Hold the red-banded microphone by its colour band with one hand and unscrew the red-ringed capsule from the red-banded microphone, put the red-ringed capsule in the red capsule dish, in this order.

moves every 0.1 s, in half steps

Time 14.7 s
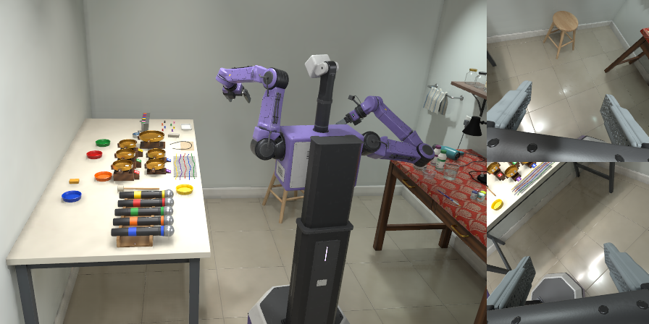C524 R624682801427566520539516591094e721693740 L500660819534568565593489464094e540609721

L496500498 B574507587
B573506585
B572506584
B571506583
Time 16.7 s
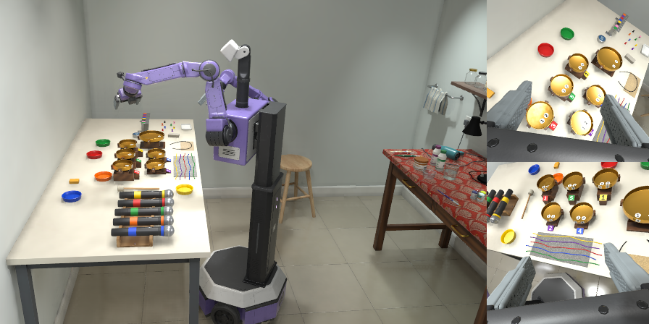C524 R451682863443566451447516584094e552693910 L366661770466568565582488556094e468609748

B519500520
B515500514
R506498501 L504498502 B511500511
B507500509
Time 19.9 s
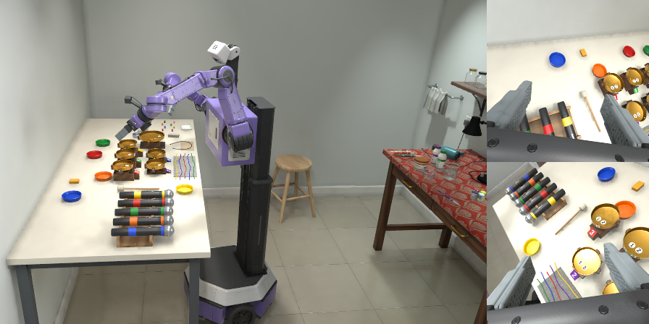C524 R403682809483566426408516536094e452693906 L386666685434567532533487594094e483610724

L442598517508498504500e472510437
L437618525508496504500e467516428
L436634533507494503500e462522417
L438646541506494501500e460530407
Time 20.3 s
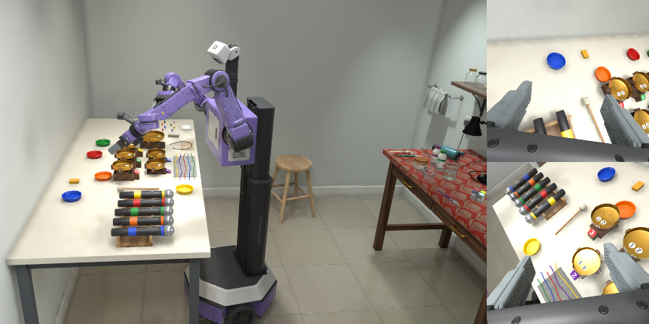C524 R403682809483566426408516536094e452693906 L376684689432565534531484594094e478612714

L444652546506492501500e460540397
L453654553503488501500e461550391
L463650556501486497500e465560386
L474642558497484495500e470570383
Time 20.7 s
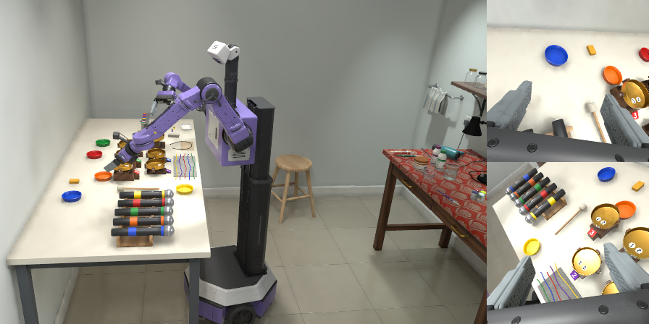C524 R403682809483566426408516536094e452693906 L369708697430565532526482595094e471618698

L485628553494482492500e476580381
L498614544492482491500
L509598532489480488500e494594386
L521580517489480483500e504598394
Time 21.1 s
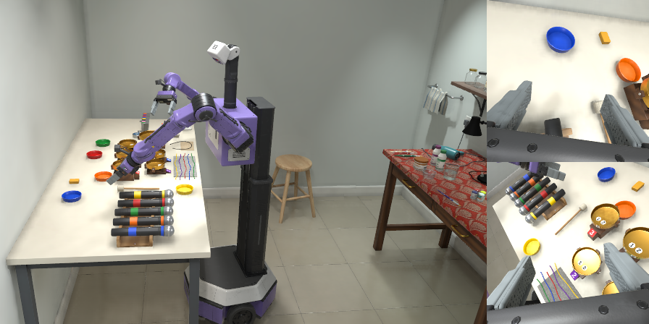C524 R403682809483566426408516536094e452693906 L368724703431568524518484597094e468631680

L531566503487478480500e514598402
L540552488486478476500e523602408
L549540472487478473500e532594419
L555530456487480470500e538594427
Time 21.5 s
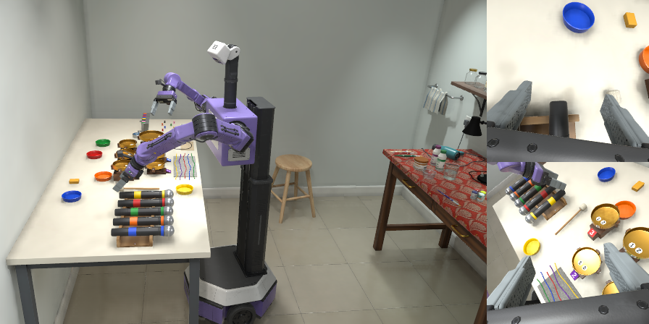C524 R403682809483566426408516535094e453693906 L374734702439578509503491600094e471646665

L560524446489480469500e545584437
L564518441491482468500e546578446
L566514440492484469500e549566455
L565510442493486471500e548556464
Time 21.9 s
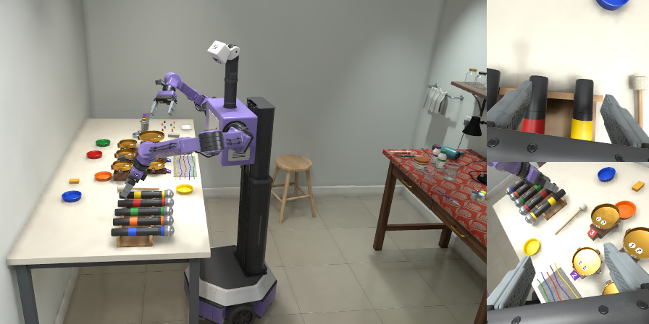C524 R403682809483566426408516535094e453693906 L383736694452588500493496600094e478659656

L561506447495488474500e543546471
L554504455497488478500e538536477
L543502464498490482500e528528484
L531502475498494487500e519520490
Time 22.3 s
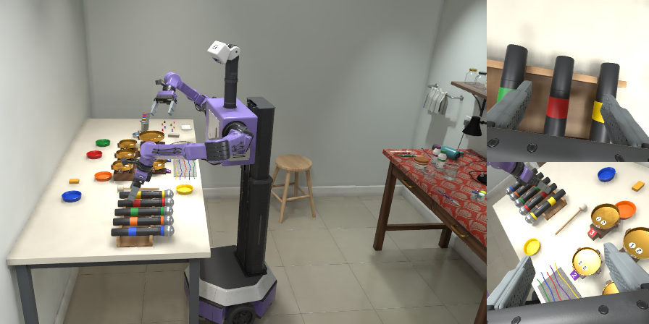C524 R403682809483566426408516536094e452693906 L391737687462592496487499599094e484665652

L519500485499496491500
hold
hold
hold
hold
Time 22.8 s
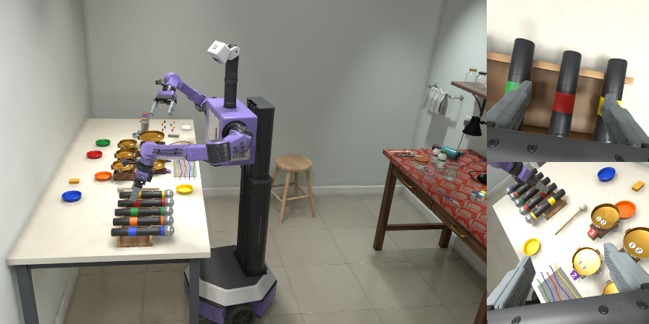C524 R403682809483566426408516536094e453693906 L393737685465593495486500599094e486666651

R486500493499504498487 L502504499500500500475
R466502484497510495474 L502512499500500500466
R437506470492518491500 L502532499
R415510458488526486500 L501554497
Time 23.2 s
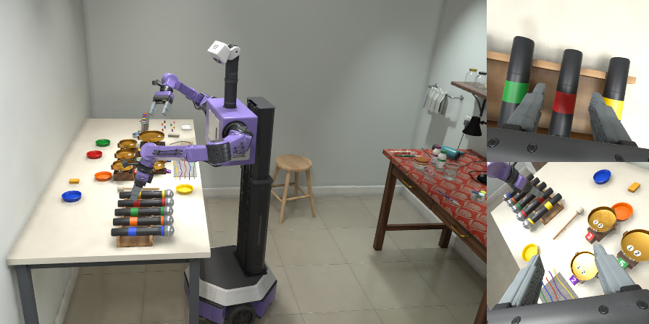C524 R397683807481565426410520540068e450690906 L393739685465593495486500599060e485667651

R401516445485532484500 L499576498
R397520439483534482500 L499588498500500500490
R394522434481536482500 L500578500
R398520436481536482500 L503560501
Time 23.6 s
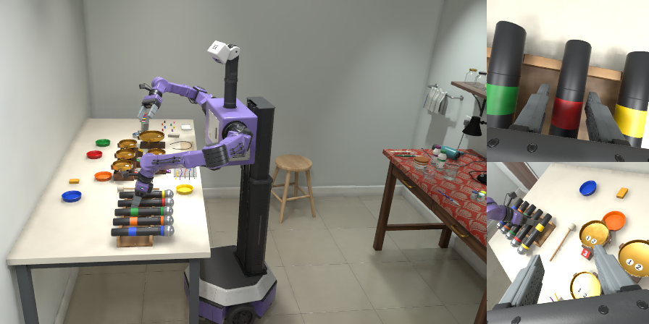C524 R381686797474561425421532553068e442680905 L393752685465594495486500599050e483671652

R423516453484528487500 L503536501
R455508472
hold
hold
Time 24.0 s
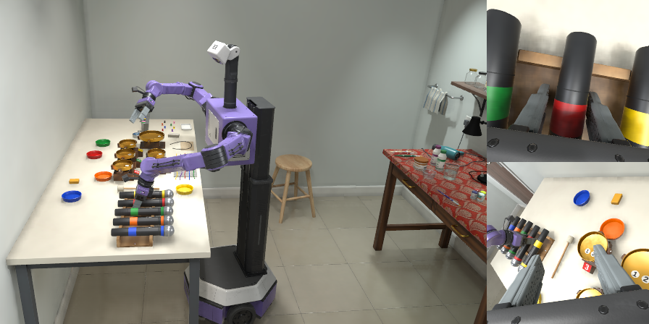C524 R374687793470558424428538558068e437672902 L393755685465593495486500599050e482672652

hold
hold
R464506478493512493500 L500500500500500500460
R427512459487522487500 L500500500500500500460
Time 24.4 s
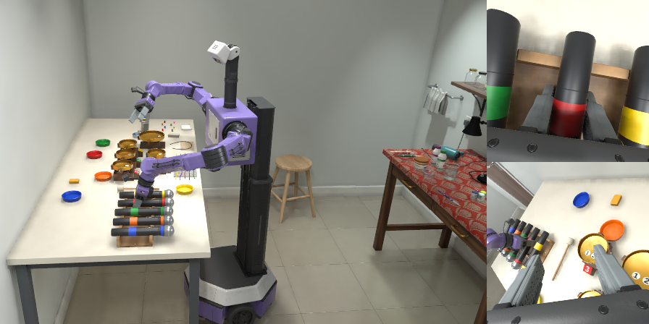C524 R371687792469557424430540559068e436672902 L393755685465593495486500599038e482672652

R398518443481530482500 L499494498500500500461
R385520435477534479500 L499484498
R384518433474534479500 L499458498
R388516435475534481500 L501432502
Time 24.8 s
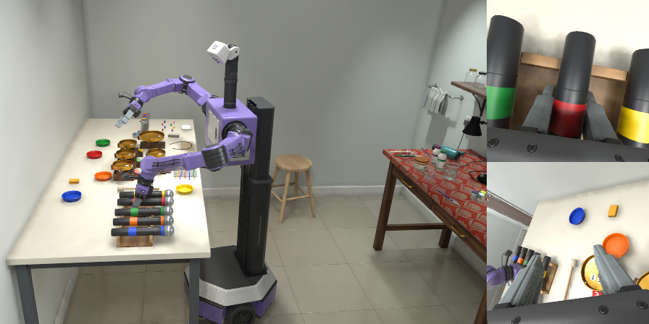C524 R354690782462552424446554564068e426662894 L393752685464593495486500599038e482672652

R406514445477528484500 L502420503
R426510458482522488500 L502422503
R453506473488514493500 L501444502
hold
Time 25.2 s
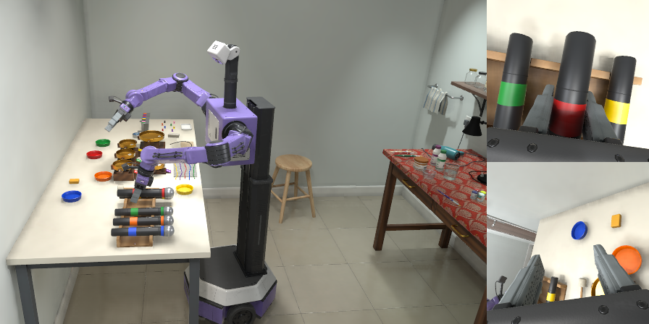C524 R343692775457548424457563564068e417657884 L393741685464593495486500599038e485668651

hold
R497500499
hold
L500498500
R500500500498502497500 L500496500
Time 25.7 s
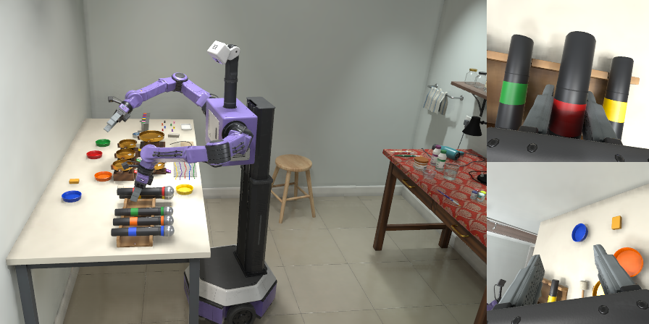C524 R342692775456548424458564564068e417657884 L393741685464593495486500599038e485667651

R500500500490510485500 L500480500
R501500502481520467500 L498462504502498499500
R501498502469534446500 L484444513506492501500
R501498502460544428500 L467436527511484502500
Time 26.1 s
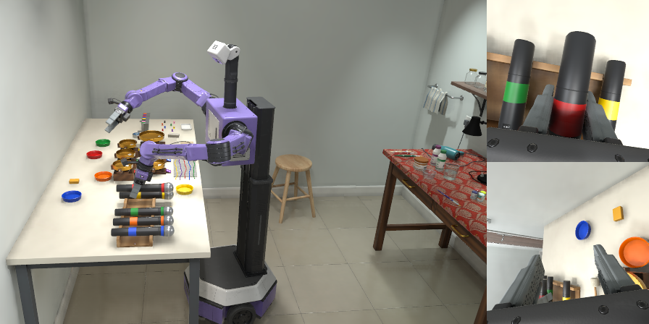C524 R342692775456548424472574562068e417656883 L393736685464593495485499599038e485666651

R500498500453552418500 L446440541521476506500
R498500501453552418500 L430450554526468507500
R498500501465540439500 L421460562530464509500
R500500500478524464500 L416466565533462510500
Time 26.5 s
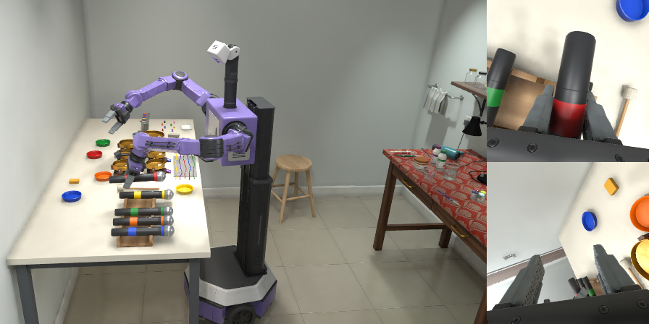C524 R342692775456548424524588541068e417654883 L381728694461592501468485593038e478664654

L414470566533462510500
R503500501 L414472566534462508500
R503500501499500498500 L414476566536462507500e437520535
R504500499 L414478566536462507500
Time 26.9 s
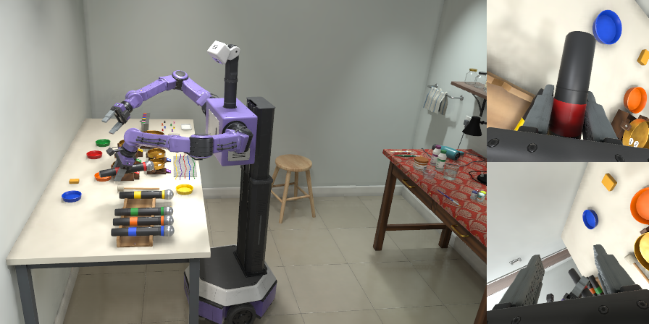C524 R342692775456547424528588538068e417654883 L368724704456589509451468581038e468665660

R509500496 L416482565537462505500
R514500493 L416482565537462505500
R519500490 L416484565538464503500
R523498487 L414486566538464503500
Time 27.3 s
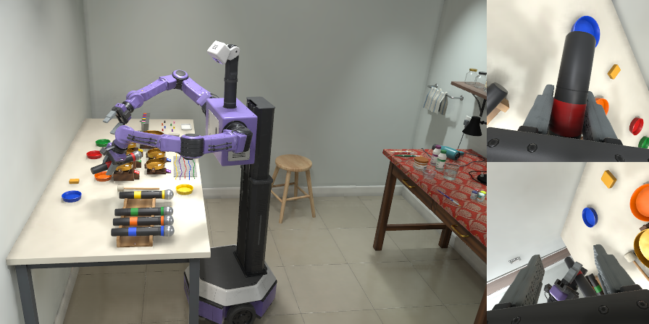C524 R344692774456547424528588538068e418653883 L357722712452587515438455564038e458668667

R526498485 L414490566540464502500
R529500486 L415494564539464501500
R531500485 L415496564539464501500
R529500486 L416498565540466500500
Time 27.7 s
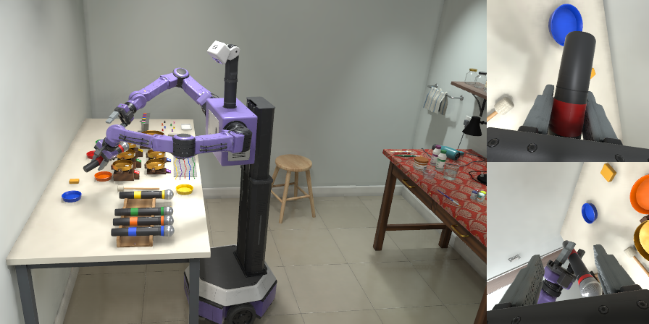C524 R349692771456547424528588538068e418650882 L342721723448582524427443538038e449672676

R524500486 L416500565540466500500
R521498488 L417502562539468498500
R516500492 L428504555535472498500
R512498492 L446504541528478498500
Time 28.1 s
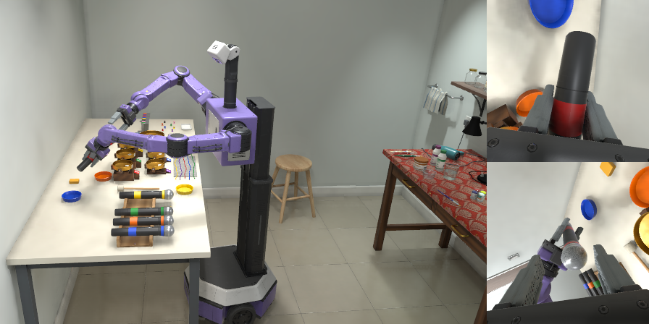C524 R351692770456547424528588538068e419647881 L329721733445577531422439513038e441677689

L466502525
R505498497 L484500513510492501500
hold
hold
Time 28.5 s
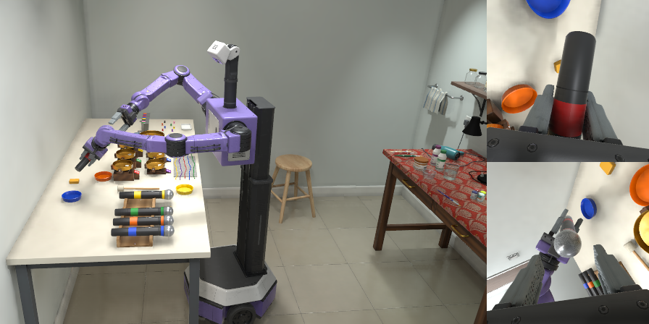C524 R352692769456547424528588538068e419646880 L326722735443575533422438506038e438679694

L500498500
hold
hold
R491510482502500499495
R478522464502500499494
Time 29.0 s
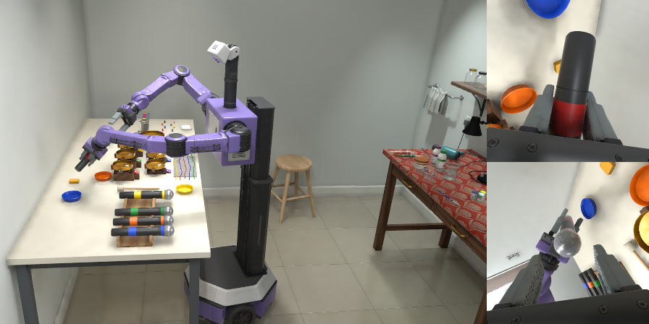C524 R352692769456548424528588538063e419646880 L326722735443575533422438506038e438679694

R467536443
R461544430500500500494
R464540435
R473532448
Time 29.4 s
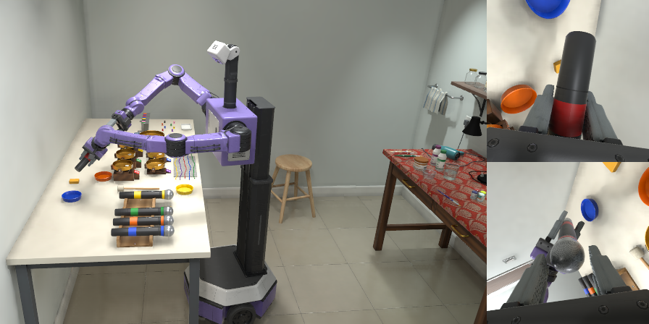C524 R346698759456548424529587539056e413643868 L326722735443575533422438506038e438679694

R485520469500500500500
R491508487
R495502496
hold
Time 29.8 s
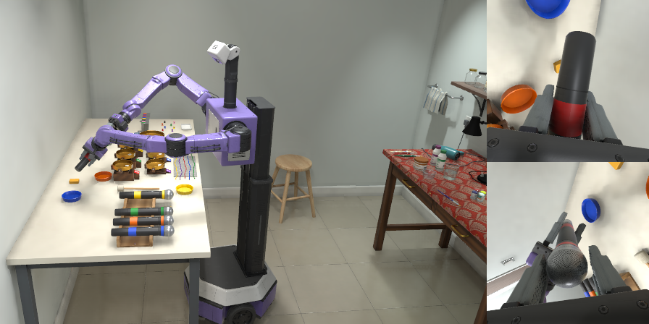C524 R344701756457548424529587539056e410643863 L326722735443575533422438506038e438679694

hold
hold
R502498499510488519460
R502500499522474541460e495516511
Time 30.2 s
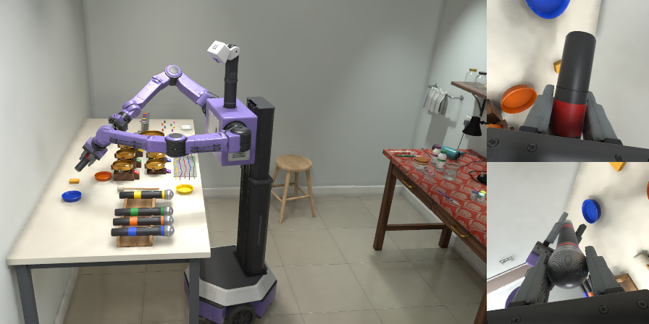C524 R344701756456548424524588542047e410643863 L326722735443575533422438506038e438679694

R503500501538456568460
R503500501551444588490e493524514
R503500501559434603490
R503500501562430608490
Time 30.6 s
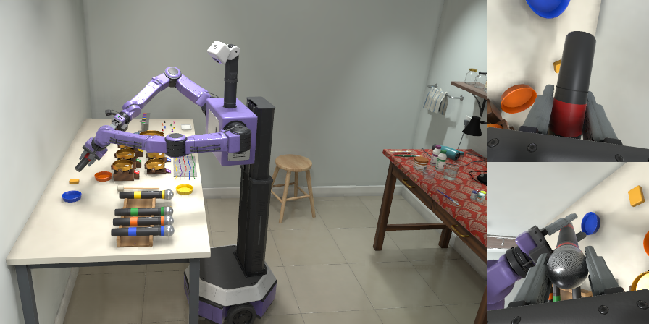C524 R344701756456548424472573563047e409645865 L326722735443575533422438506038e438679694

R503500501563428609500
R503500501563430609500
R503500501563430609500
R503500501564428611500
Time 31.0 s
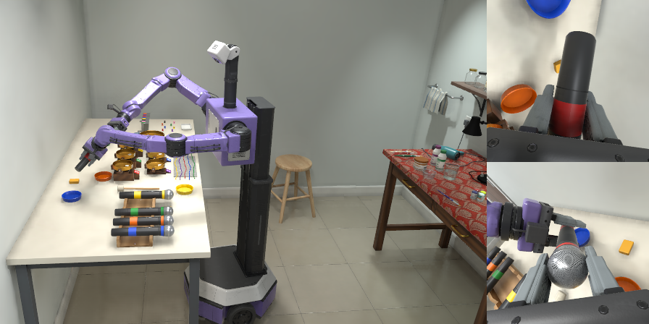C524 R344701756456548424420518557047e409646865 L326722735443575532422438506038e438679695

R504500499564428611500 L502498499501502502500
R503500498564428611500
R504500499564428611500
R504500499564430611500
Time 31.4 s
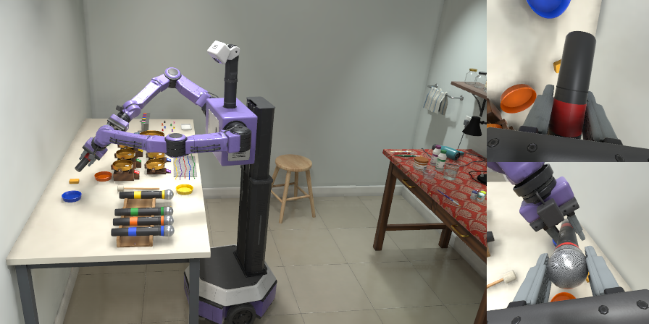C524 R344701756456548424412460525047e409647865 L326722735443575533422438505038e438679694

R504500499564430611500e499506503
R504500499564430611500
R504500499566428610500
R503500501566428610500
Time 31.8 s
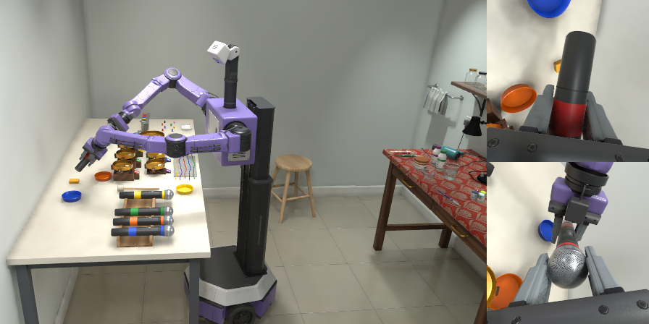C524 R344700756456547424458414471047e409647866 L326722735443575533422438505038e438679694

R503500501566430610500
R503502501566430610500
R504502502566430610500
R503502501566430610500
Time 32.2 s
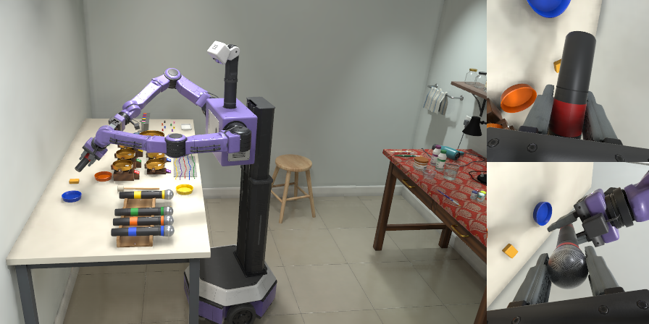C524 R344700756457547423525425439047e409648866 L326722735443575533422438505038e438680694

R503502501566430610500 L502496499
R503500501567430612500
R501500502567430612500
R501500502563434607500
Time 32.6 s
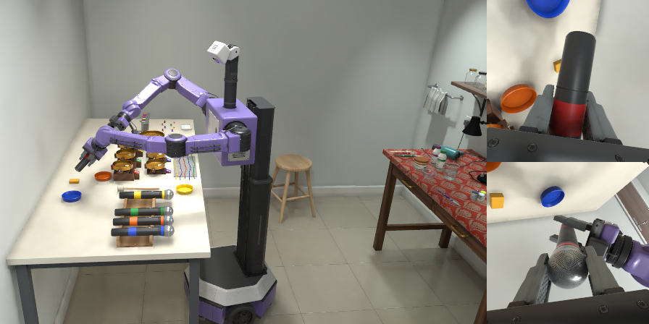C524 R344701756457548423579478443047e409648866 L326722735443575533422438506038e439680694

R501500502547452579500
hold
hold
R499500503504496507500
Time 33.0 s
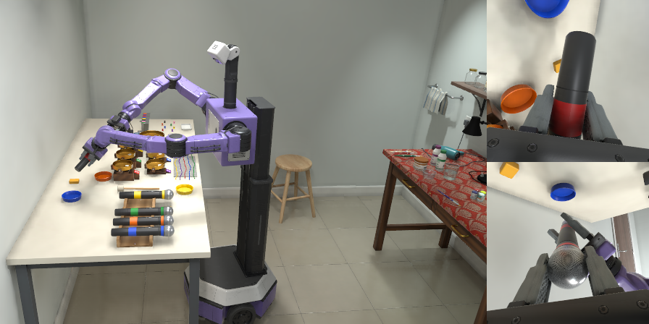C524 R344701756457548424589509455047e409648866 L326722735442575533422437506038e439680694

hold
hold
hold
R500498500
R500498500501502497512
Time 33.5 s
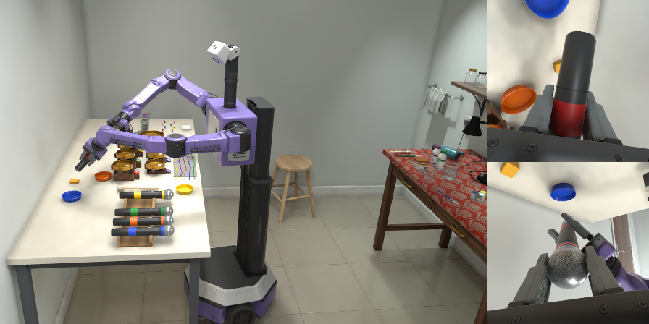C524 R344701756457548423589510456047e409649867 L326722735442575533422437506038e439679694

R500498500491514482500
R501498502479526461500
R502498499463544433500
R502498499450556411500e501496497
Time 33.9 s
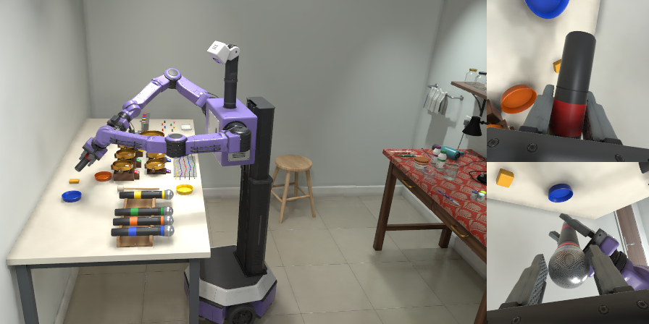C524 R344701756457548424584491447059e409648866 L326722735442575533422437506038e439679694

R502500499441566397500
R500500500437570391500
R503500501436572389500
R503498501435572387500
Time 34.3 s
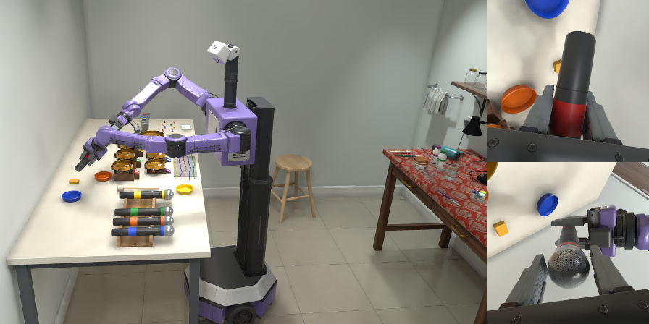C524 R344701756456548424541435435059e409647865 L326722735443575533422437506038e439679694

R503498501435572387500
R500498500435572387500
R500500500435572387500
R500500500435572387500
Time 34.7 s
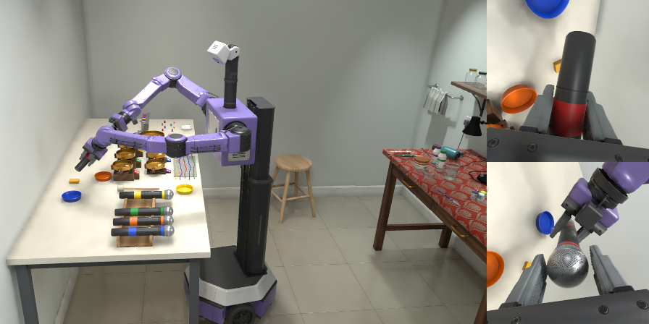C524 R344701756456548424472413461059e409646865 L326722735443575533422437506038e439679694

R502500499435572387500e502492496
R503498501435572387500e503488493
R503498501435572387500e505482489
R501500502435572387500e506478487
